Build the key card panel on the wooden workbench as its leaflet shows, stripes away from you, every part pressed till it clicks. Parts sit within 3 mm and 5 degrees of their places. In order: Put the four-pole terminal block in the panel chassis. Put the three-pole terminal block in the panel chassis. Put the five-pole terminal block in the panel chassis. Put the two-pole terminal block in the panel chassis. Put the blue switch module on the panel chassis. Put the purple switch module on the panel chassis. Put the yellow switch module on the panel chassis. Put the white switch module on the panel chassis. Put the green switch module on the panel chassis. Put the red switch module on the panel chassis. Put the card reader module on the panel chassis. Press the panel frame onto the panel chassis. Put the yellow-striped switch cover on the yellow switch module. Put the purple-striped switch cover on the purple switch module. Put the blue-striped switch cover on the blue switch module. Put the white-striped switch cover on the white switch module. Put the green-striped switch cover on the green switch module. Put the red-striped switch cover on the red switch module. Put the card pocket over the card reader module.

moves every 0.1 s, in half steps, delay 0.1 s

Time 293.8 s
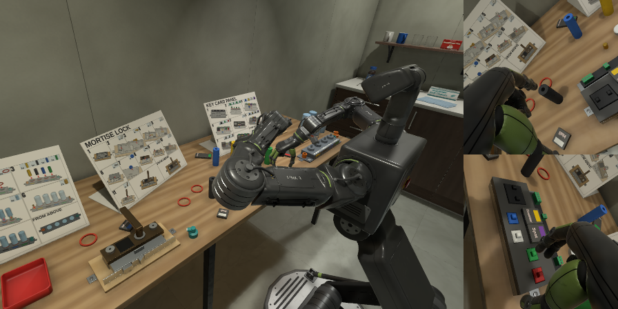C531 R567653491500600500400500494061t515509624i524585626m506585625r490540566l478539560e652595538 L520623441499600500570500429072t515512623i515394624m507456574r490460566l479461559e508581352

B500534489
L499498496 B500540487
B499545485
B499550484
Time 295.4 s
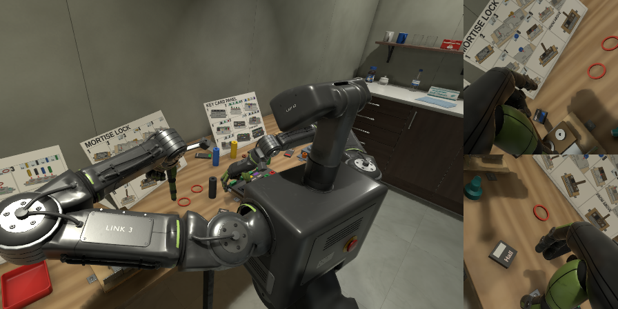C531 R512652440501600500401501515061t515509624i524585626m506585625r490540566l478539560e606595468 L455623400500600501553500415072t515512623i515394624m507456574r490460566l479461559e426581317

R504500501 B499539487
B499533489
B500525492
B500518494
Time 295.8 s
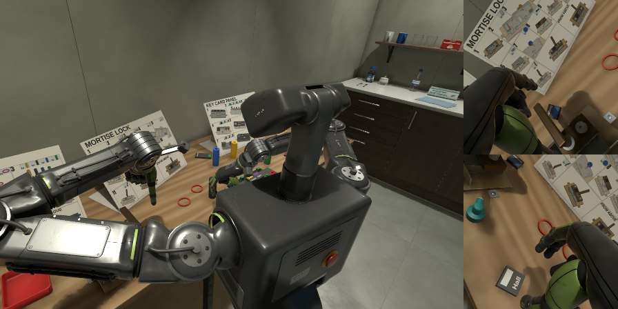C531 R502652433501600500402501519061t515509624i524585626m506585625r490540566l478539560e598595458 L444623396500600501550500414072t515512623i515394624m507456574r490460566l479461559e412581313

B499511496
hold
hold
hold
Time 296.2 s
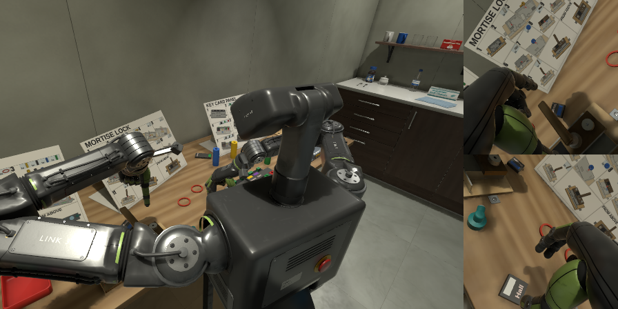C531 R501653432501600500402501519061t515509624i524585626m506585625r490540566l478539560e597595456 L443623395500600501550500413072t515512623i515394624m507456574r490460566l479461559e409581312

hold
hold
hold
hold
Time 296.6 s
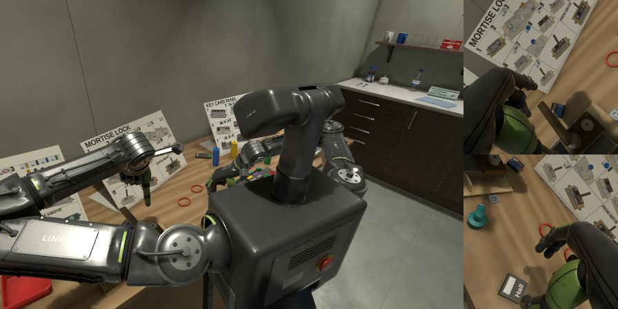C531 R501653432501600500402501519061t515509624i524585626m506585625r490540566l478539560e596595456 L443623395500600500550500413072t515512623i515394624m507456574r490460566l479461559e410581312

hold
R504502499 L500500500500502500500t500498501i500501501
R509520502 L487512505503510493500t500483502i500512502
R514538507 L470528512505518487500i500512502
R512544508500498502500 L449546519510530480500t500488500i500511500
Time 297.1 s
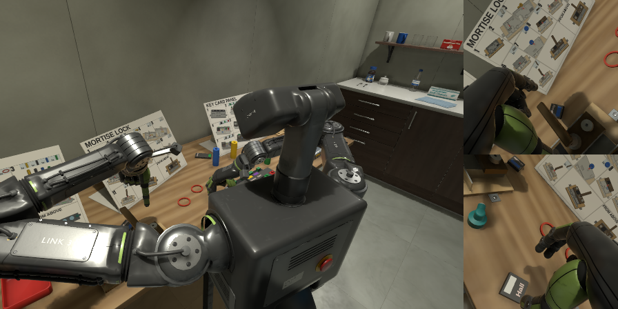C531 R502656432501600500402501519061t515509624i524585626m506585625r490540566l478539560e598598456 L441625396504600501545500411058t515502625i515403626m507456574r490460566l479461559e409586308

R509540504 L434560526511538473500t500493499
R506522501 L428566527510540469500t500497500i500502498
L428566527508540470500t500497500i500498499
L428566529506538470500t500491500i500504501m500500499r500500499l500500499
